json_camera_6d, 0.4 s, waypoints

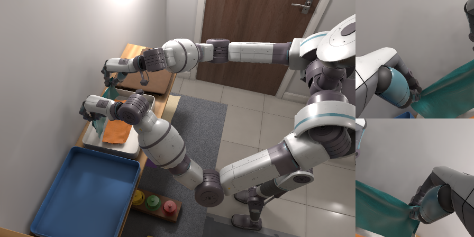R -293 -155 1332, -45 48 75, -87 -43 -24, 0, tips 19 48 154, 30 63 155, 5 63 155. L -337 -12 1225, -42 39 82, 87 43 24, 0, tips 20 -48 153, 29 -58 153, 6 -61 153. Base. Camera 1522, 4 -58 -82
{"right": {"position": [-0.293, -0.155, 1.332], "rotation": [-0.211, 0.761, -0.613, -0.869, -0.433, -0.238], "gripper": 0.000, "thumb": [0.019, 0.048, 0.154], "index": [0.030, 0.063, 0.155], "middle": [0.005, 0.063, 0.155]}, "left": {"position": [-0.337, -0.012, 1.225], "rotation": [0.261, -0.813, 0.520, 0.870, 0.432, 0.239], "gripper": 0.000, "thumb": [0.020, -0.048, 0.153], "index": [0.029, -0.058, 0.153], "middle": [0.006, -0.061, 0.153]}, "base": [0.000, 0.000, 0.000]}

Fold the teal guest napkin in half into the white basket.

{"right": {"position": [-0.286, -0.142, 1.347], "rotation": [-0.210, 0.761, -0.614, -0.867, -0.435, -0.242], "gripper": 0.000, "thumb": [0.025, 0.083, 0.140], "index": [0.028, 0.041, 0.145], "middle": [0.007, 0.052, 0.149]}, "left": {"position": [-0.328, 0.001, 1.239], "rotation": [0.257, -0.814, 0.522, 0.869, 0.431, 0.245], "gripper": 0.000, "thumb": [0.025, -0.076, 0.141], "index": [0.029, -0.041, 0.145], "middle": [0.007, -0.054, 0.149]}, "base": [0.000, 0.000, 0.000]}
